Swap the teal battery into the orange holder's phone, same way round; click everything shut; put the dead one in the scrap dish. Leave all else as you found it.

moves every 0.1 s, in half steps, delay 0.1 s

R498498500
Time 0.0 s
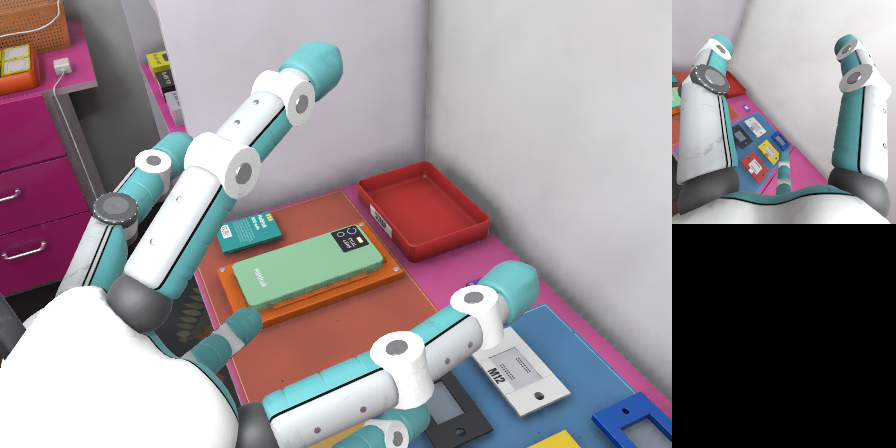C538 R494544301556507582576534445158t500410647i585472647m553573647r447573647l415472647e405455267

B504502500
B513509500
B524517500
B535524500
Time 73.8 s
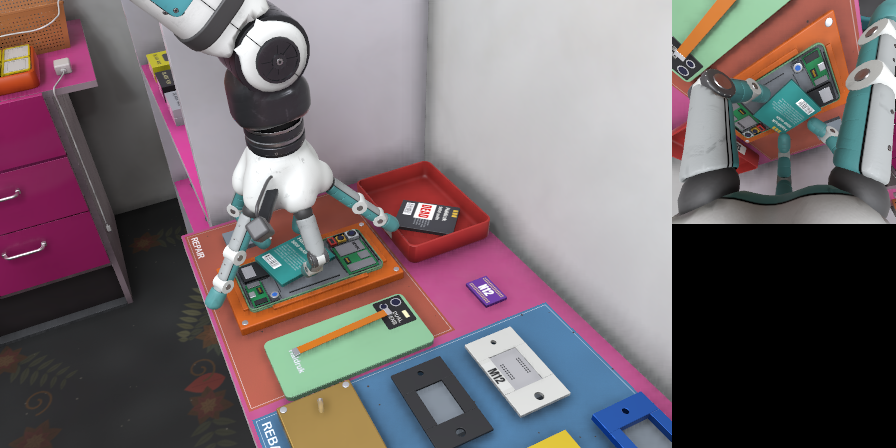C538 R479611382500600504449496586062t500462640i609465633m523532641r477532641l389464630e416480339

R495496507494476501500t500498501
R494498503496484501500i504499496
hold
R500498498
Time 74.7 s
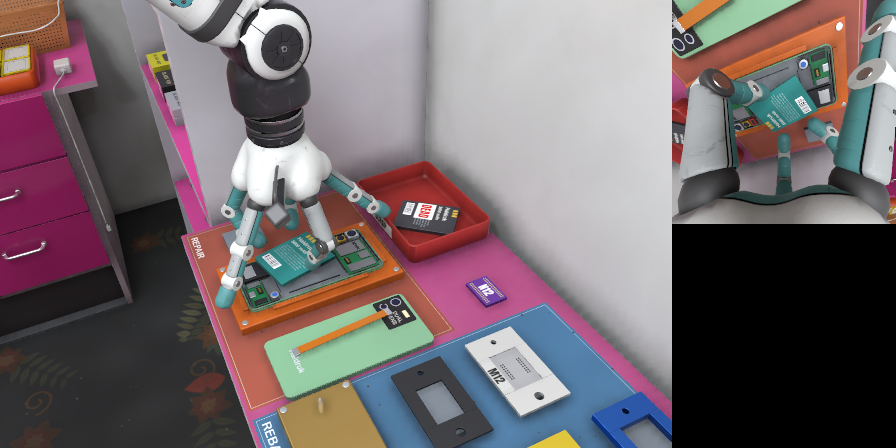C538 R479611384499600501436499577063t500460641i611464631m523532641r477532641l389464630e416481341

R498514502499500506500i502499498
R500514502499500506500
R498512500
R500506498
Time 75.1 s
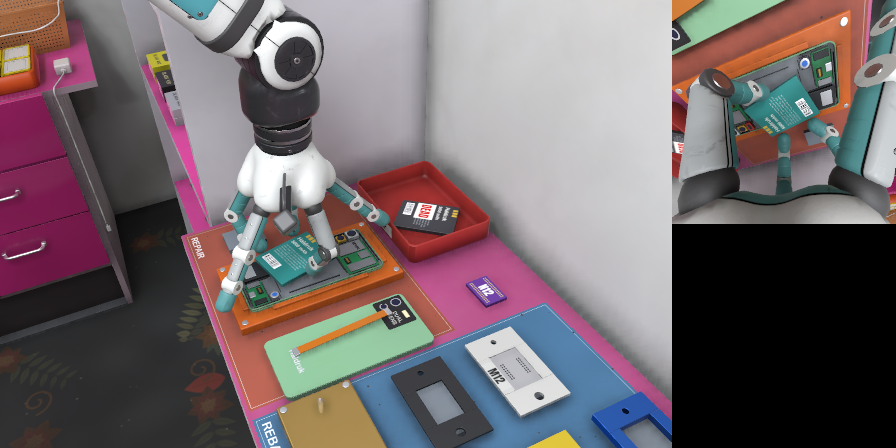C538 R478614385494600500436496577063t500460641i614463628m523532641r477532641l389464630e419483343

hold
hold
R498500498
R498502498
hold
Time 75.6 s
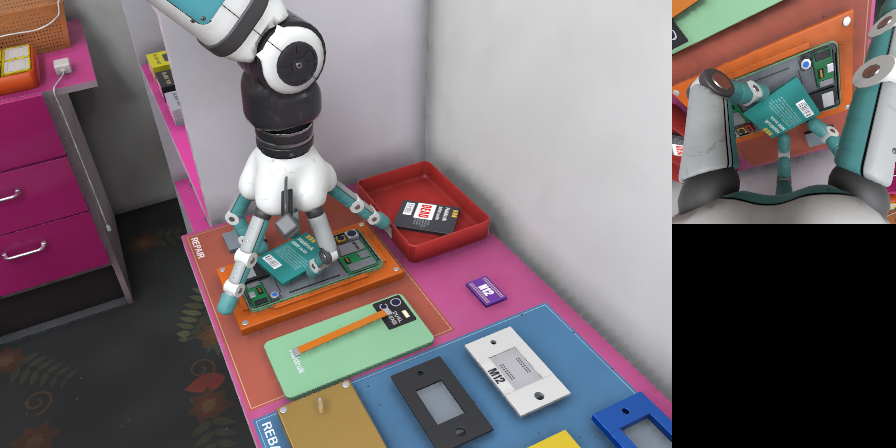C538 R478615385494600500436496577063t500460641i613463629m523532641r477532641l389464630e419484343

hold
hold
Rr502497496
Rr503496494
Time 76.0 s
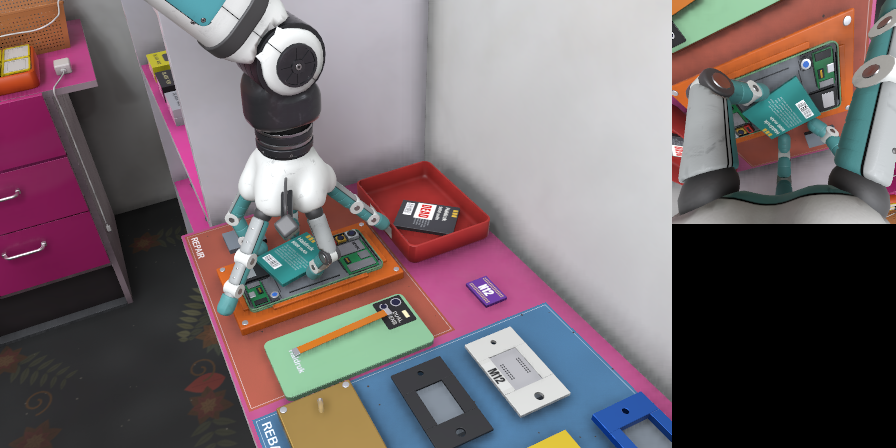C538 R478615385494600500436496577063t500460641i613463629m523532641r477532641l389464630e419484343

Rr503496494
Rt500504498i499500501m498497499r499500502l499500499
Rt500508497i497501503m496495498r500499503l502501501
Rt500509497i494502506r500498503l505502504
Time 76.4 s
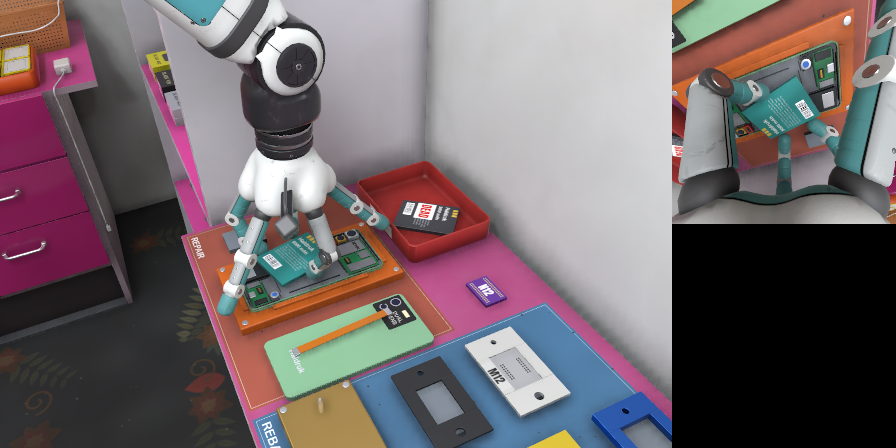C538 R478615385494600500436496577061t500461641i613463629m523532641r479530638l389464631e419484343

Rt500508496i493503506m497494497r502496499l506502505
Rt500506497i493503506l504501503
Rt500504498i495502504m500496499r501496499
Ri496501503l498499498
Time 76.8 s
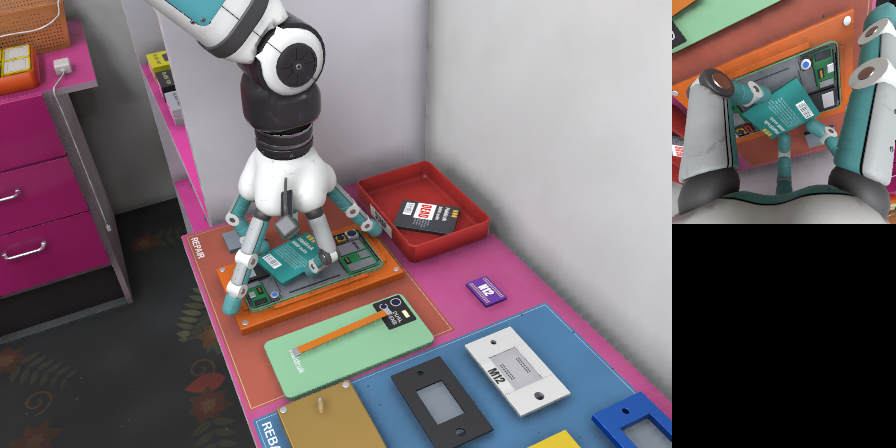C538 R478615385494600500436496577058t500463640i605466636m521531640r479530639l399467639e419484343

R499500496
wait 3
Ri502499498r500496499l498500499
hold
hold
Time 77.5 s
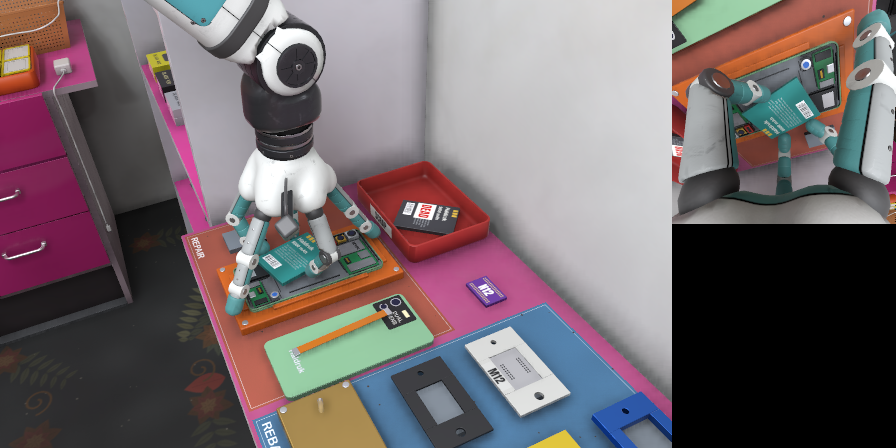C538 R478615385494600501436496577059t500462640i603466638m521531640r479530639l400468640e420484343

Ri502500498
Ri502500498l498499499
hold
Ri503499498l498499499
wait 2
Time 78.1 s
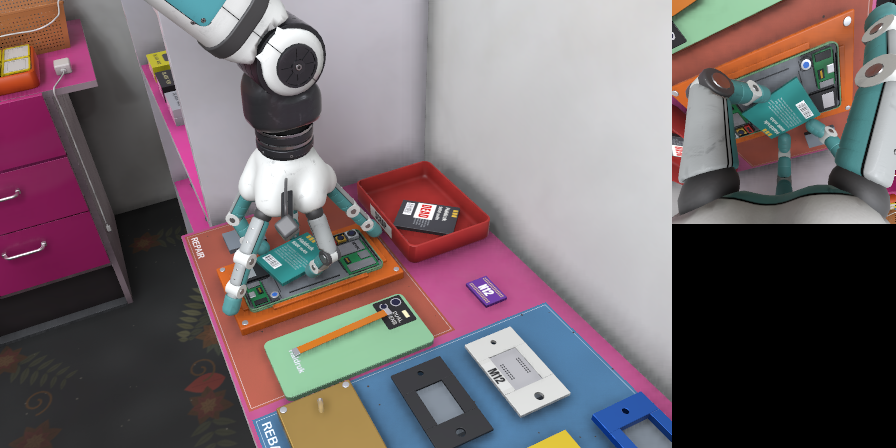C538 R478615385494600501436496577059t500462640i607466634m521531640r479530639l398467639e420484343

R500500498500502500500
R499500496500504500500
R501500494500506502500
R503500493500508502500
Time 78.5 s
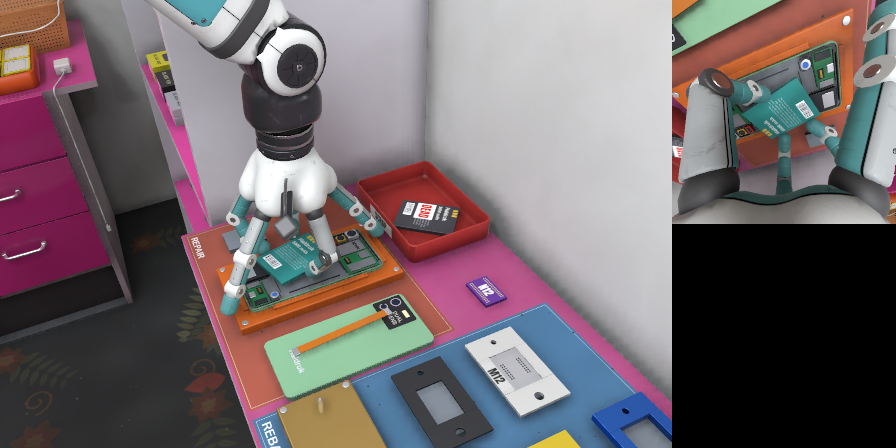C538 R479615385494600501437496578059t500462640i608465634m522531640r479530639l397467638e420484343

R505500493502512502500
R504500491503514504500
R504500491503514504500
R505500493500514502500
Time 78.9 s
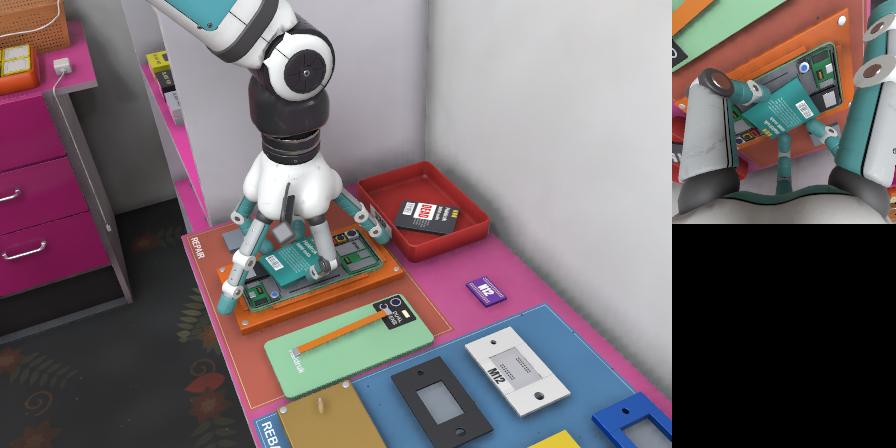C538 R480615383491600503444493583059t500462640i608465634m522531640r479530639l397466638e421484342

R505498493500516500500
R505498493502514500500
R505498493502512500500
R505500493502512500500i502499498l498499498
